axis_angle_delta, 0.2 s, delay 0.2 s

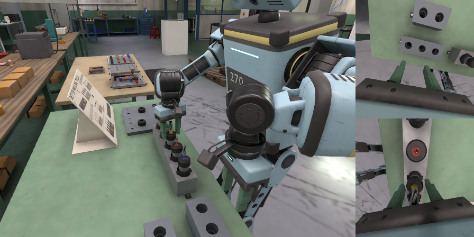R 397 2 974, 0 0 -100, 97 25 0, 51. L 378 401 1058, 0 0 -100, -1 -100 0, 46. Base. Camera 592 655 1413, -28 -83 -48, -95 32 1

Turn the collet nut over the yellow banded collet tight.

right position: 0.0 0.0 0.1; rotation: 0.02 0.01 1.00 21.2
left position: 0.0 0.0 0.0; rotation: 0.79 -0.62 -0.02 0.1
base: 0.0 0.0 0.0
